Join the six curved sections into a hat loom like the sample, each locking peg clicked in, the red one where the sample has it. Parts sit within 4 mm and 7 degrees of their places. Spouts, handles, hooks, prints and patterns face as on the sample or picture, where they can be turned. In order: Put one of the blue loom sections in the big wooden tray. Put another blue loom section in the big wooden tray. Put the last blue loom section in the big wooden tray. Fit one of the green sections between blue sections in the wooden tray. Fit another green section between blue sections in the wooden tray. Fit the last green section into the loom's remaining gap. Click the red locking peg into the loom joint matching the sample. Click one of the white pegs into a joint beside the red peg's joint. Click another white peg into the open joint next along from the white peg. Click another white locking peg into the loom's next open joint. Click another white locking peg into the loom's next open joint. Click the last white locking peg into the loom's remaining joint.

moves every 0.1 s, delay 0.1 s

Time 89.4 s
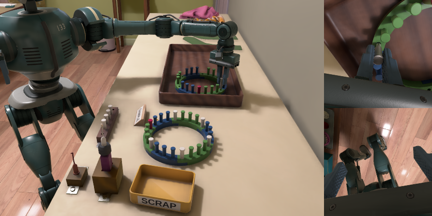C532 R374588418499600500409500459110e308561400 L563627501502600498425503567014e504581549

L500505500
L500505500
L500506500
L500506501
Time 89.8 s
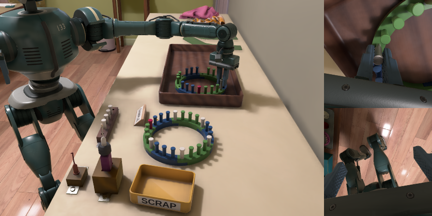C532 R374588418499600500409500459110e308561400 L563629501502600498425503567014e504581550

L500506501
L500506500
hold
hold
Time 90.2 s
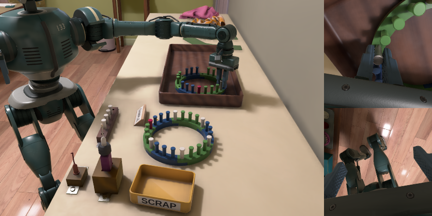C532 R374588418500600500409500459110e308561400 L563630501502600498425503566014e504582550

hold
L500508500
L500512500
L500515500
L500517500
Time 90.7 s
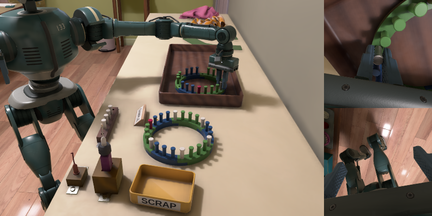C532 R374588418500600500409500459110e308561400 L563631501503600497425504566014e504583550

L501517500
L501513500
L501507500
L500502501
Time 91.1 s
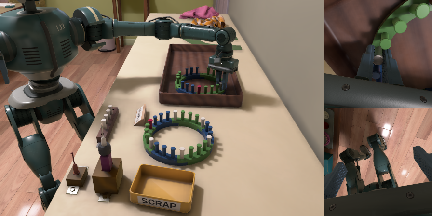C532 R374588418500600500409500459110e308561400 L563632501503600497425504566014e504583550

L500500501
hold
hold
hold
L500500500501500500518
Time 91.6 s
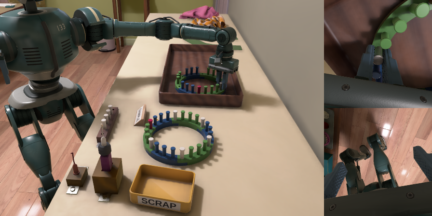C532 R374588418499600500409500459110e308561400 L563632501502600498425503567014e504583550

hold
hold
hold
L500499500
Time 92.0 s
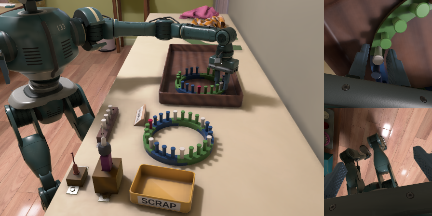C532 R374588418499600500409500459110e308561400 L563632501502600498425503567032e504583550

L500492500
L500482499
L497470498
L491464497500499500500
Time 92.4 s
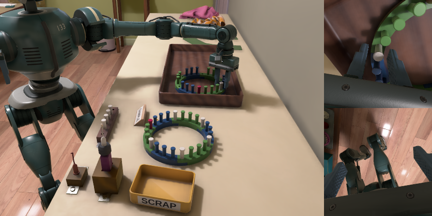C532 R374588418499600500409500459110e308561400 L563629501502600498425503567032e504582550

L476472491500496500500
L460485485500493501500
L452495482500491501500e496501518
L450499481501491501500e497501514
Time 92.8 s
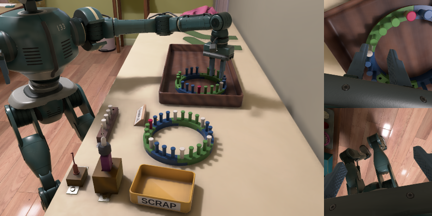C532 R374588418499600500409500459110e308561400 L553617497502600498422503563032e504579554

L449501480501491501500e498500508
L448501480500491501500
L448501481500491501500
L449502481500491501500
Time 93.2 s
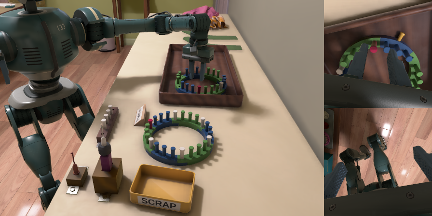C532 R374588418499600500409500459110e308561400 L532617489502600499414502552032e503579558

L449502480500491501500
L449502480500491501500
L449503480500491501500
L449503480500491501500e503499481
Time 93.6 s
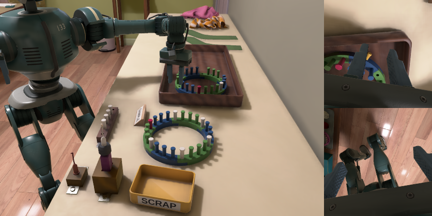C532 R374588418499600500409500459110e308561400 L510617481502600499408502540032e503580555

L449503480500491501500e502499476
L449503480500491501500e502500473
L449504480500491501500e501500469
L450505481500491501500
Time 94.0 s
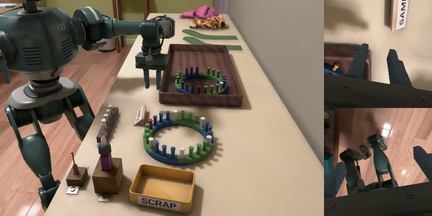C532 R374588418499600500409500459110e308561400 L488619473501600500404502528032e504580545

L450504481500491501500
L450505481500491501500
L453504481500491501500
L458504483500492501500
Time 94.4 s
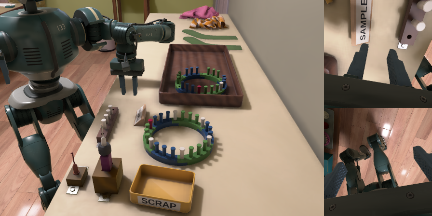C532 R374588418499600500409500459110e308561400 L467621465501600500401501515032e503581530

L469505488500495501500
L481507493500497500500
L491505497
hold
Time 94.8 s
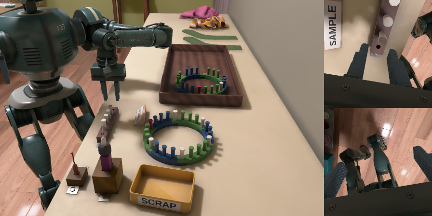C532 R374588418499600500409500459110e308561400 L453623460500600500400500507032e500582518

L500500500499500501500
hold
hold
L500505496
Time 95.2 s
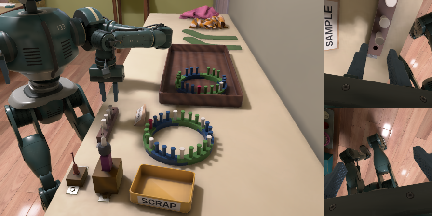C532 R374588418499600500409500459110e308561400 L453623460500600499400500506032e500582518

L500511493
L500516493
L500518494
L500517497
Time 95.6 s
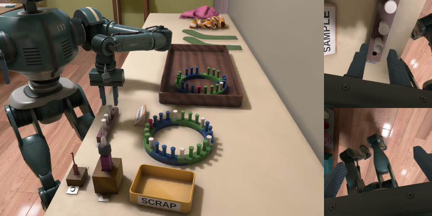C532 R374588418499600500409500459110e308561400 L452627458500600500400500506032e500584516

L500515499
L500508500
hold
L500500500
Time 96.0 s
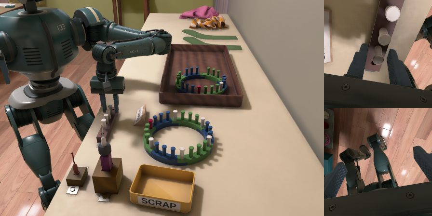C532 R374588418499600500409500459110e308561400 L452633457500600500400500506032e499587516

L500500500500500500468
hold
hold
hold
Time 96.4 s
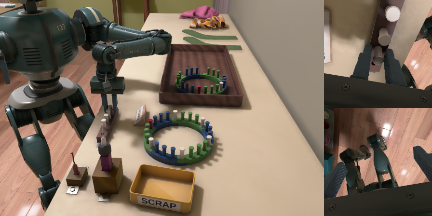C532 R374588418499600500409500459110e308561400 L452633457500600499400500506017e499587516

hold
hold
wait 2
L500492500e500493499
L500483500e500487498
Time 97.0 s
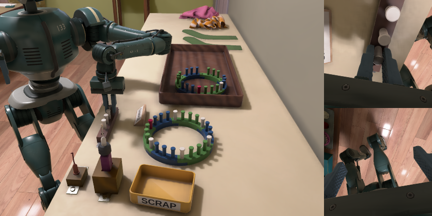C532 R374588418499600500409500459110e308561400 L452633457500600500400500506014e499587516

L500473500
L502467501
L512465507500499500500e503476510
L524469515501498500500e507473524
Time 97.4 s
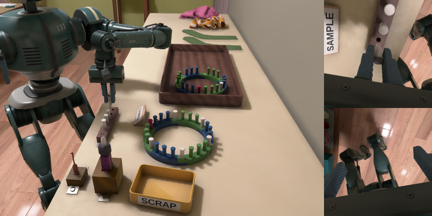C532 R374588418499600500409500459110e308561400 L453621457500600499400500506014e499581516

L536480523500497500500e509484537
L543492527500496500500e509498544
L547498529500496500500e507503547
L547500529501496500500e504502546
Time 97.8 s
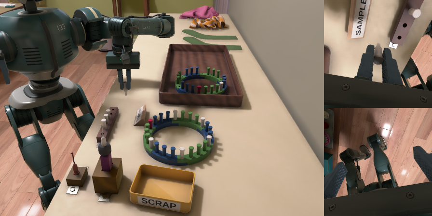C532 R374588418499600500409500459110e308561400 L469614467500600499400500501014e503575530

L548499529501496499500
L547499529500496499500
L547499529500495500500
L547499529500495500500
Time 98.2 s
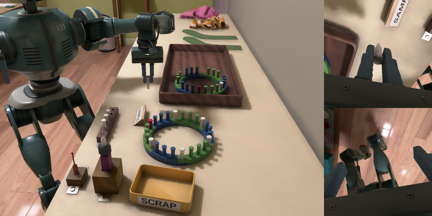C532 R374588418500600500409500459110e308561400 L489614479500600500400500495014e504576549

L547499529500496499500
L547500529500496499500
L547501529501496499500
L547501529501496500500
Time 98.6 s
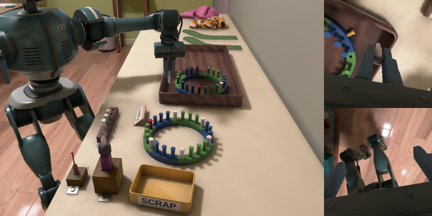C532 R374588418500600500409500459110e308561400 L509613491500600500401500489014e502578563

L547501528500496500500
L547502528500496499500
L547502529500496499500e496497508
L547502529500496499500
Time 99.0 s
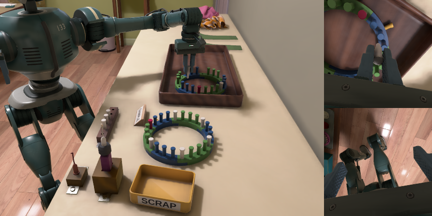C532 R374588418500600500409500459110e308561400 L529614503500600500401500483014e500578569

L547502529500496499500
L547503528500496500500
L547503527500496500500
L546503527500496499500
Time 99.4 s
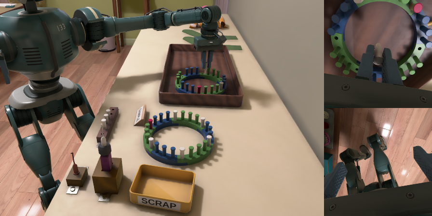C532 R374588418500600500409500459110e308561400 L550615515499600500403499477014e499578570

L542505525501496499500
L536507521501496499500
L524514513
L513521506
